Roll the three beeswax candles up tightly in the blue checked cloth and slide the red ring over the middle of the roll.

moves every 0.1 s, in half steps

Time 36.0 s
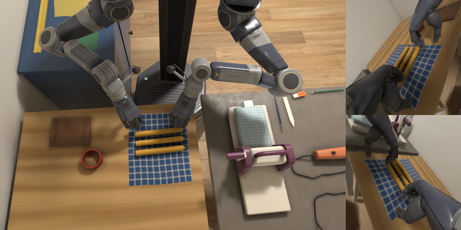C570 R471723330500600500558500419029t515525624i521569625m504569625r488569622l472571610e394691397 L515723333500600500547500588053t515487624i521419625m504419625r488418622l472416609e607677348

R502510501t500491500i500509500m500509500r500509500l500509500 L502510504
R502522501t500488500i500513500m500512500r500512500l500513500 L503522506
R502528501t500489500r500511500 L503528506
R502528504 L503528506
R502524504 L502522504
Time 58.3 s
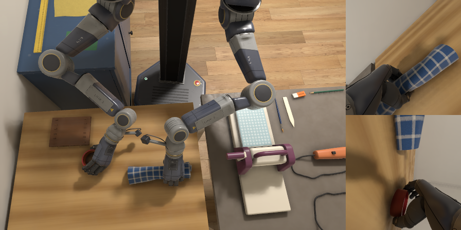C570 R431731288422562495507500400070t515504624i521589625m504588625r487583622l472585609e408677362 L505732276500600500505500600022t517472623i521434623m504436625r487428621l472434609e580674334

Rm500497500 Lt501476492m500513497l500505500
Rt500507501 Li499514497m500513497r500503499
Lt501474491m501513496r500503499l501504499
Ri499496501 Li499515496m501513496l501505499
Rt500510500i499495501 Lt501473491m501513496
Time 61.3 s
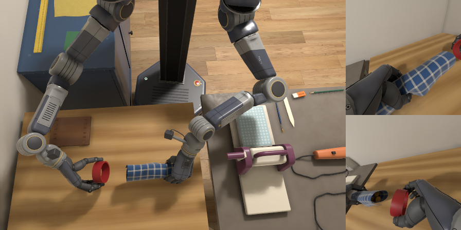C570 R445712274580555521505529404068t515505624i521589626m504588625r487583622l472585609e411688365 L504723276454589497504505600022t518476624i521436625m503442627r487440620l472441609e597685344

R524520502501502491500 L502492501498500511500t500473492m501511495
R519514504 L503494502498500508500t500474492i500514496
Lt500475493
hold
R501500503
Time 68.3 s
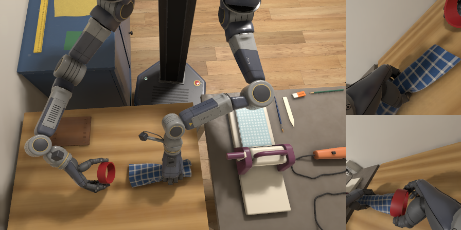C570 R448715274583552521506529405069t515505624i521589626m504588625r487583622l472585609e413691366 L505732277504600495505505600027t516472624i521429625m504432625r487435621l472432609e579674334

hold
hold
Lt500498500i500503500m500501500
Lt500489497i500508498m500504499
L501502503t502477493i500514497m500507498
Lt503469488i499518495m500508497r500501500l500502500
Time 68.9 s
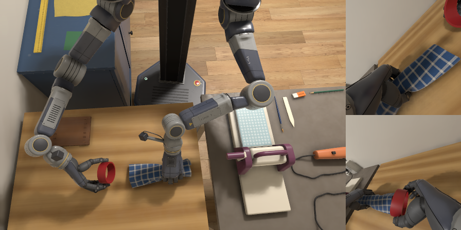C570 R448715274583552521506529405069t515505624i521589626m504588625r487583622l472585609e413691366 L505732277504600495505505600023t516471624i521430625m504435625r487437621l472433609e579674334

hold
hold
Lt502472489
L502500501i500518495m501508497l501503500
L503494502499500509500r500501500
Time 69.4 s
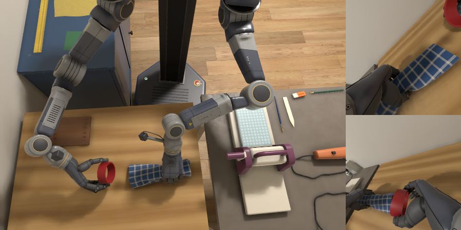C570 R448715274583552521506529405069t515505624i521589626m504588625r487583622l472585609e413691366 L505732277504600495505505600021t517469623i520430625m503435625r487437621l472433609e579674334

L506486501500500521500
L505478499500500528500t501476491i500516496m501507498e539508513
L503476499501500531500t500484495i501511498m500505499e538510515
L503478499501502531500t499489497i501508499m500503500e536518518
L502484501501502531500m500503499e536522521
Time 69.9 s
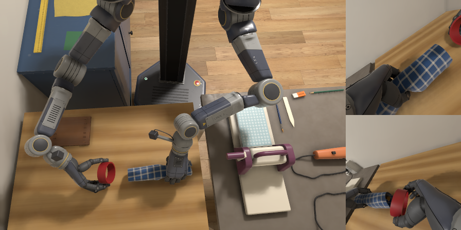C570 R448715274583552521506529405069t515505624i521589626m504588625r487583622l472585609e413691366 L505728277480598496505505600022t517470623i521432625m504435625r487438621l473435610e589678338

Re499492495 L501482498501500531500t500486496i500509498m500504499
L501484498501500531500t501482495i499510498
R501498503500500500500 L501484498501500531500t501479493i499512497m500506498l500502500
L500486500499500530500t502476492i499513497m501507498
L500490500499500522500t502473490i500515496m501508497
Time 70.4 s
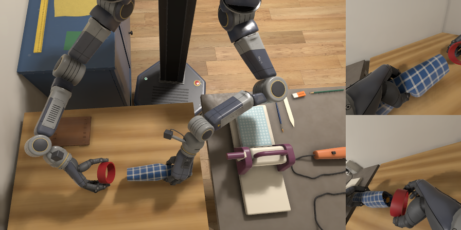C570 R448715274583552521506529405069t515505624i521589626m504588625r487583622l472585609e412691366 L503724276453588497503505600021t516470623i521433625m504435625r487438621l473437609e597685345

L502494501t503470488i500516495
Lm500509497
hold
Lt502475490r500501500l500502499
hold
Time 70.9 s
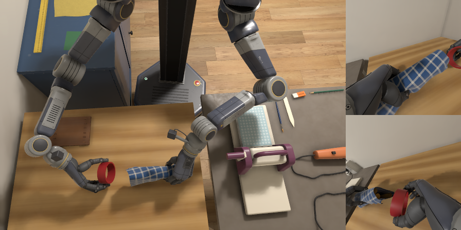C570 R448715274583552521506529405069t515505624i521589626m504588625r487583622l472585609e412691366 L503723276450586497503506600012t517466622i521437623m504440623r487438621l473437609e598686346

Rt500518499m501493499
Lt502474489i499512497r500501500
hold
L499498502501500491500
L499500502502496476500t502475490
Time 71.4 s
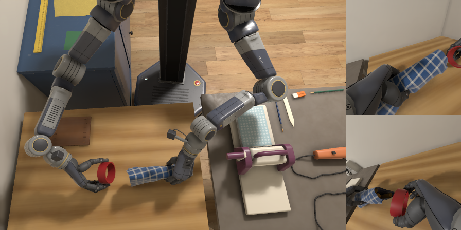C570 R448715274583552521506529405069t514505624i521589626m504588625r487583622l472585609e412691366 L503723276450587497503505600012t517466622i520437623m504440623r487440621l473438609e597685345

L501500503505494468500e466458464
L501500503504494465500
L501500503504494465500
L499502502504494465500i500510498m501505499r500501500
L499502502504494465500t500488496i500507499m501505499r500502500
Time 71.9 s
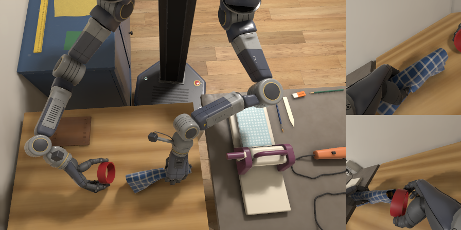C570 R448715274583552521506529405069t514505624i521589626m504588625r487583622l472585609e412691366 L504725276483598499498501600006t518460621i520439623m504438624r487440621l473438609e586675336

L501500503503494467500t499490497i500506499l500499500
L501500503501496478500t499492498r500502500e459474483
L501498503501498491500t499494498i500505499m500504499r500502500
Lt499497499i501503500r500502500l500499501
Lt499499500i501502500m500502500
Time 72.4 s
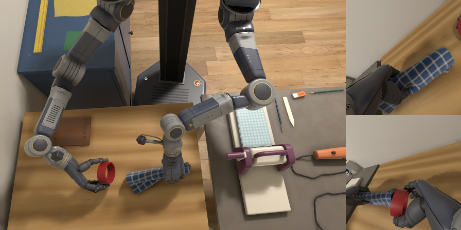C570 R448715274583552521506529405069t514505624i521589626m504588625r487583622l472585609e412691366 L505725276500600500495500600008t517462623i520439625m504440625r487442622l473437609e578670333

Lt499500500i500501500
Lt498503501i500499500m499500500r500501500
Lr500501500l500501500
hold
hold
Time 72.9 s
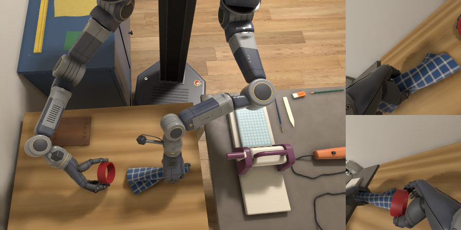C570 R448715274583552521506529405069t514505624i521589626m504588625r487583622l472585609e412691366 L505725276500600500495500600014t515468624i521437625m503440625r487444622l473437609e578670333

hold
Ll500501500
Rt502518499i500489500
L501500503t500501500i500499500m501499500r500498501l500499500
L501500505t500512502i500489502m500487502r500487502l499490501
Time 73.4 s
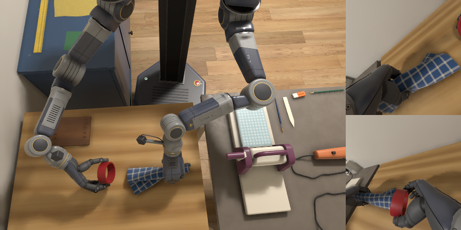C570 R448715274583552521506529405069t515505624i521589626m504588625r487583622l472585609e412691366 L505725276499600500495500600015t515468625i521436625m504440625r487444622l473438609e578670333

L501498505t500527501i500474501m500474502r500473502l497476501
L501498505t500532499i500470499m500470500r500463499l498472498
L501498505t500526498i500478498l501478496
L501498505t500514498m500486498l503489496
L501500505t500504499i500497500l501492497
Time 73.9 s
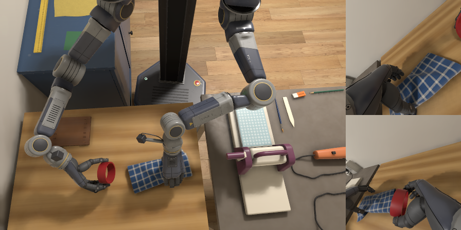C570 R448715274583552521506529405069t515505624i521589626m504588625r487583622l472585609e412691366 L504725278499600500495500600085t515504624i521403625m504405626r487404622l473406607e578670333

hold
L502502504
L501504503
L501506503
L501506503
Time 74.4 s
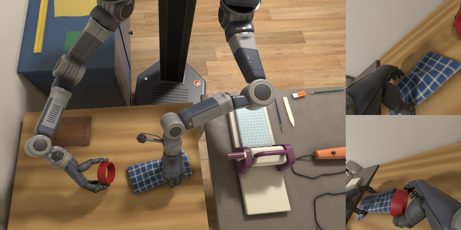C570 R448715274583552521506529405069t515505624i521589626m504588625r487583622l472585609e412691366 L504727278500600500495500600085t515503624i521403626m504403625r487403622l472403606e578671333

L502506501
L502506501
L502506501
L502504501
L501502503
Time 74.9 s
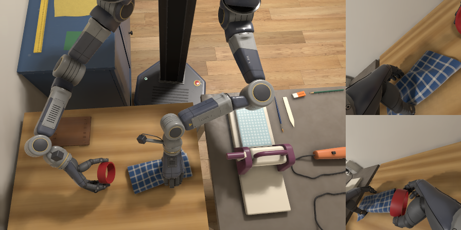C570 R448715274583552521506529405069t515505624i521589626m504588625r487583622l472585609e412691366 L504728278500600500495500600085t515503624i521403626m504403625r487403622l472403606e578672333

hold
L501500503
hold
L502492501
L502474501
L503460502
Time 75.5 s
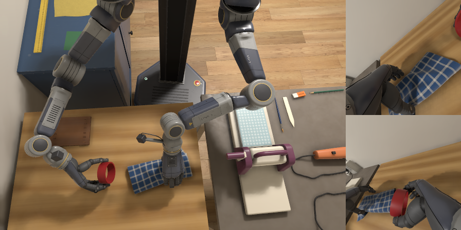C570 R448715274583552521506529405069t515505624i521589626m504588625r487583622l472585609e412691366 L504725278499600500495500600085t515503624i521403626m504403625r487403622l472403606e578671333

L505454503499504497500
L510456503499512497500
L518468506500522500500e535484507
L524482507501530503500e549488512
L527488506500532500500e545500514
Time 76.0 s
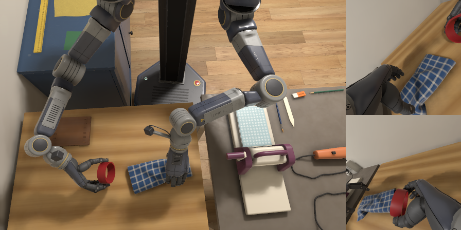C570 R448715274583552521506529405069t515505624i521589626m504588625r487583622l472585609e412691366 L508717279500600500511500599085t515503624i521403626m504403625r487403622l472403606e585666334

L527490506500532500500e542502515
L524492507500532500500
L522492506500530500500
L518492506500526500500
L514496504500518500500
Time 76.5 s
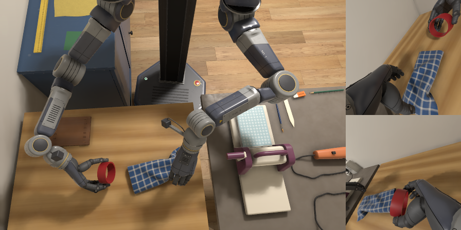C570 R448715274583552521506529405069t515505624i521589626m504588625r487583622l472585609e412691366 L514715280501600500540500591085t515503624i521403626m504403625r487403622l472403606e596667338

L508498502
hold
hold
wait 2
L480500498504492500500
L457502491510484499500
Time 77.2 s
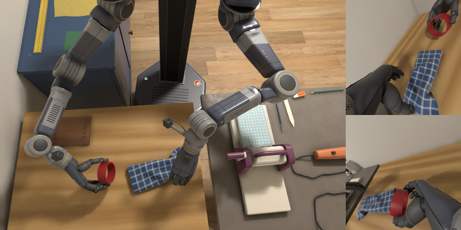C570 R448715274583552521506529405069t515505624i521589626m504588625r487583622l472585609e412691366 L514715280500600500541500591085t515503624i521403626m504403625r487403622l472403606e595667338

L436504483514478496500e416482465
L426504480515474495500
L421504480515472495500
L425506482514472496500
L440512488511476497500
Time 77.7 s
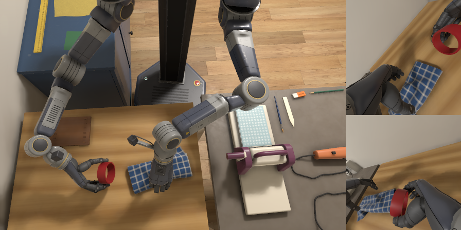C570 R448715274583552521506529405069t515505624i521589626m504588625r487583622l472585609e412691366 L493717275502599516516484597085t515503624i521403626m504403625r487403622l472403606e566664330

L458518492508484498500
L476526493503492499500
L490530497
L496522507e490508501
L495512516e502500501
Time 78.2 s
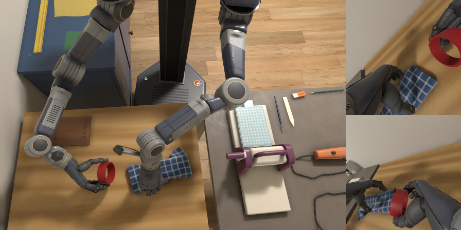C570 R448715274583552521506529405069t515505624i521589626m504588625r487583622l472585609e412691366 L486723274502598520508480598085t515503624i521403626m504403625r487403622l472403606e555666331

L496506523
L495500525
L497498526
L497500526
L497500526
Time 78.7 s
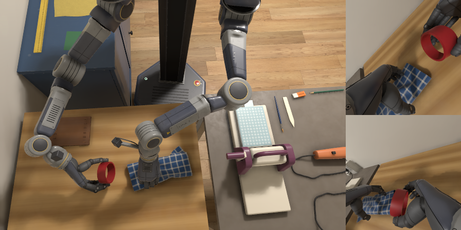C570 R448715274583552521506529405069t515505624i521589626m504588625r487583622l472585609e412691366 L484724280502598519508481598085t515503624i521403625m504403625r487403622l472403606e557666331

L497502526
L497502526
L497502521m501500500
L499500513
hold
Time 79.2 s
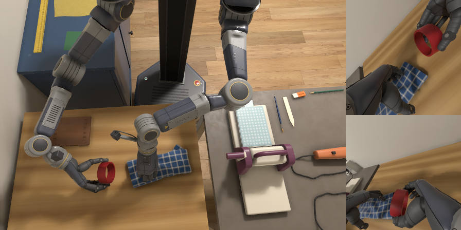C570 R448715274583552521506529405069t515505624i521589626m504588625r487583622l472585609e412691366 L483724285502598519508481598085t515503624i521403625m504403625r487403622l472403606e558667331

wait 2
Lm499500500
hold
Li500501500
hold
L501498505
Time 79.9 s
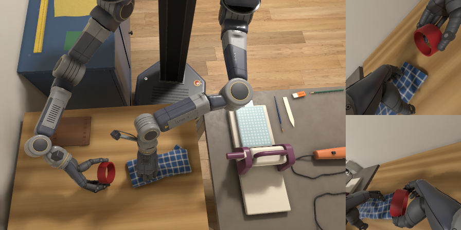C570 R448715274583552521506529405069t515505624i521589626m504588625r487583622l472585609e412691366 L483724285502598520508480598085t515503624i521403625m504403625r487403622l472403606e558667331

L497498517
L494500531
L493500540
L492500542e500498500
L492502542e496498500
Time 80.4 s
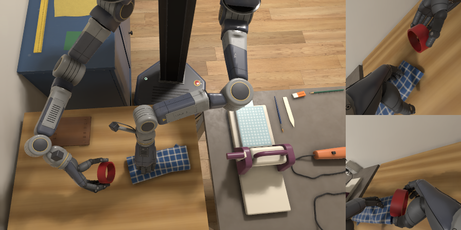C570 R448715274583552521506529405069t515505624i521589626m504588625r487583622l472585609e412691366 L481724293502598519508481598085t515503624i521404625m504403625r487403622l472403606e559667331

L492502542e497502501
L492500542e497502501
L492498542
L498484531
L506470513
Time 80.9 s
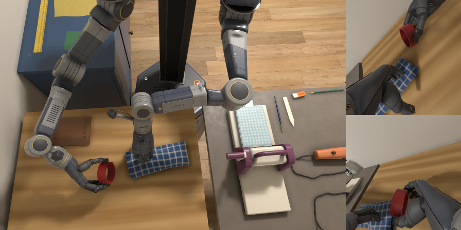C570 R448715274583552521506529405069t515505624i521589626m504588625r487583622l472585609e412691366 L478723303502598519508481598085t515503624i521404625m504403625r487403622l472403606e558666331

L524472486
L542484467
L549492459
L547496458e531494499
L539498465
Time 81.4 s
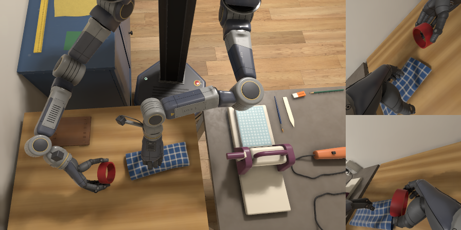C570 R448715274583552521506529405069t515505624i521589626m504588625r487583622l472585609e412691366 L488719295502598520508480598085t515503624i521404625m504403625r487403622l472403606e567664331

L531496474
L517496487
hold
hold
L501500503
hold
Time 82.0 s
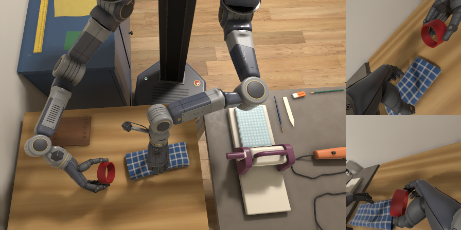C570 R448715274583552521506529405069t515505624i521589626m504588625r487583622l472585609e412691366 L492719291502598520508480598085t515503624i521404625m504403625r487403622l472403606e569664331

hold
hold
L506500497501514503500
L512502491501528505500
L518504489502532508500
L518504489502534508500
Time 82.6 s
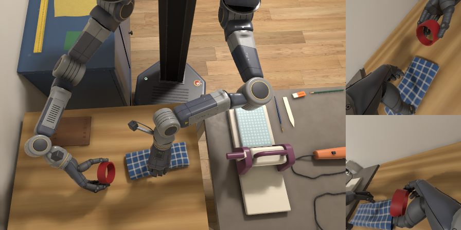C570 R448715274583552521506529405069t515505624i521589626m504588625r487583622l472585609e412691366 L493719289502598520522480595085t515503624i521404625m504403625r487403622l472403606e574667332

L516504488503536506500e528508507
L514502487503536506500
Rt500518500m499494500 L514504487502536508500
L515508490502534508500
L510518499500520504500
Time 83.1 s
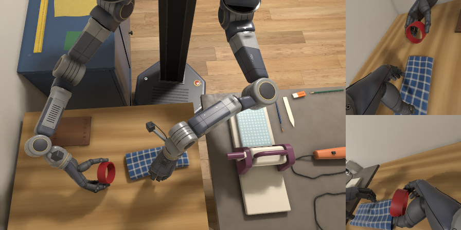C570 R448715274583552521506529405069t515505625i521589626m503588625r487583622l472585609e412691366 L498721285503597522557480580085t515503624i521404625m504403625r487403622l472403606e580670333

Rt501521499i500488500m500493499 L502524513500508500500
Rt502525498i500485500m501491499 L493516533
Rt502527497 L488504549
Ri500484499 L487502557i500499500e511502504
Rm500491499 L488504560m501500501e510500503
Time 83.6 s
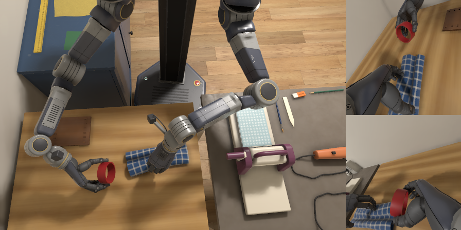C570 R448715274583552521506529405068t515506625i522590626m504588625r487583622l472585609e412691366 L496724294503598521560481578084t515503624i521404625m504404625r487403622l472403606e583673335

R502500501t501525498 L488506560e503504502
Rt501523498i499486500 L486502559e503504502
Rt501521498i499487500m500492499 L488504560503500499500i500501500e502504501
Rt501520499 L488504560e496504500
L488506560e496504500
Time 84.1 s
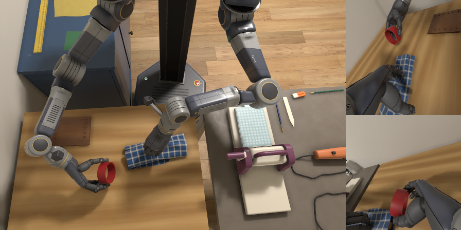C570 R448715274583552521506529405068t515506625i521590625m504588625r487583622l472585609e412691366 L492724310503598522560481578084t515503624i521404625m505405625r487403622l472403606e584674335

Rt501519499i500488500m500493499 L487502557m499498500
L487496557
L489490551r500499500
L495476532
L502466513
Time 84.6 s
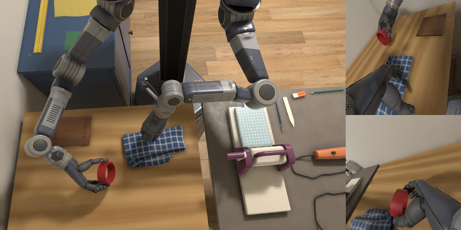C570 R448715274583552521506529405068t515505625i522590625m504588625r487583622l472585609e412691366 L489722323503597522560480578085t515503624i521404625m504403625r487403622l472403606e582673335

L504474505
hold
hold
hold
hold
L503500488498492499500t500490500i500508500m500508500r500508500l500508503e499492497
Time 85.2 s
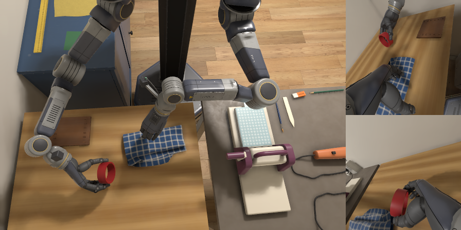C570 R448715274583552521506529405068t515505625i522590625m504588625r487583622l472585609e412691366 L489719323503597523560480578085t515503624i521404625m504403625r487403622l472403606e582672334

L505500475497482498500t500487500i500512500m500512500r500512500l500511503
Rt502518499 L506500469497478498500t500487500i500512500m500512500r500512500l500512502
L506500466497476498500t500488500i500512500m500512500r500512500l500510500
L506500466497476498500t500489500i500512500m500512500r500512500
L505500468498476496500t500490500i500512500m500512500r500512500l500508499
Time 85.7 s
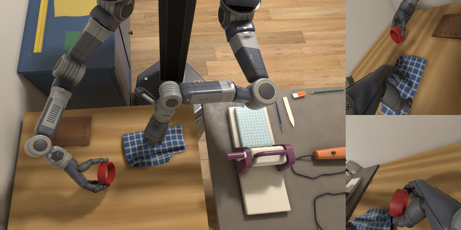C570 R448715274583552521506529405069t516505625i522590625m504588625r487583622l472585609e412691366 L490719315501598521544481588053t515487624i521420626m504418625r487418622l473420610e580670333

L506500466498476496500t500491500i500512500m500512500r500512500l500510500
L506500466497476498500t500491500i500512500m500512500r500512500l500511500e489490496
L506500466497476498500t500491500m500512500r500511500l500511500
L507500467497476498500t500490500i500506500m500506500r500506500l500505500
L507500467498478496500t500499500i500502500m500501500r500504500l500504500
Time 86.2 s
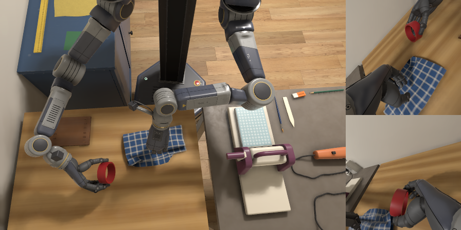C570 R448715274583552521506529405069t516505625i522590625m504588625r487583622l472585609e412691366 L491719304499598518520482596018t515471624i521437626m504438626r487438622l473435609e576669332

Rt500518499i499489500 L506500466498478496500t501493498i500507498m500503499
L506500466497476498500t500498500i500502500m500502500
L505500468497476498500t501493498i500504499m500503499
L506500469497476498500t501486496i500507498m500504499
L506500469497476498500t500500501i500499500m500501500e477490496
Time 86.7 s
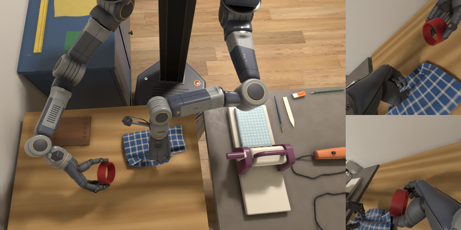C570 R448715274583552521506529405069t515505625i521590625m503588625r487583622l472585609e412691366 L492720295498599516497484599005t516463622i521444624m504441625r487439622l473437609e570668331

L505506471498480496500t500496499i500501499m500501499
L504512477498484496500t499508503i500494502m500497501
L505518487498490499500
L503522495498494499500m500498501
L503524499i500499500
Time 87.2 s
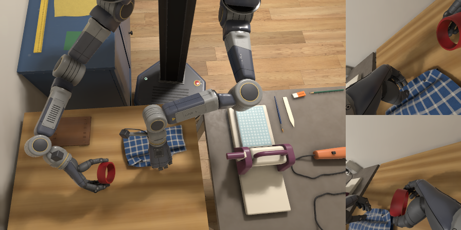C570 R448715274583552521506529405069t515505625i521590625m503588625r487583622l472585609e412691366 L493723289498599514484486598011t515466624i521440626m504440625r487439622l473437609e566668331

L501522503
L501520503
Rt499518499m501493499 L502520504
L502516504
L502512504
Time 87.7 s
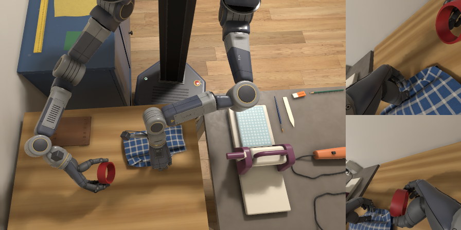C570 R448715274583552521506529405069t514505625i521590625m504588625r487583622l472585609e412691366 L493730289498599514483486598012t515467625i521440625m504440625r487439622l473437609e565672332

L501510503
L501508503
L502504501
L503502502
hold
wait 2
